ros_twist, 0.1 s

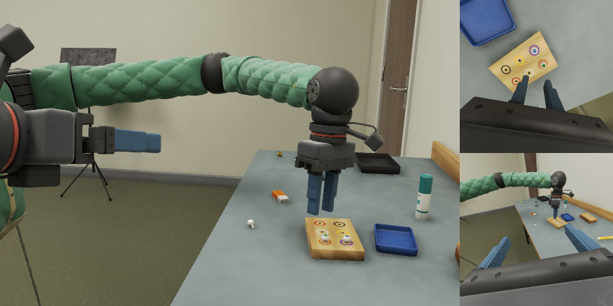R 556 -315 250, 42 87 -24, 91 -40 14, 110. L 834 -33 76, -5 -8 -100, -71 -70 10, 31. Camera 738 -768 359, -9 96 -25, 100 10 0

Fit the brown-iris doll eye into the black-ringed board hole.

right_twist: {linear: {x: 0.000, y: 0.000, z: 0.000}, angular: {x: 0.00, y: 0.00, z: 0.00}}
right_gripper: {position: 0.110}
left_twist: {linear: {x: -0.115, y: 0.075, z: -0.002}, angular: {x: -0.52, y: -0.41, z: -0.24}}
left_gripper: {position: 0.031}
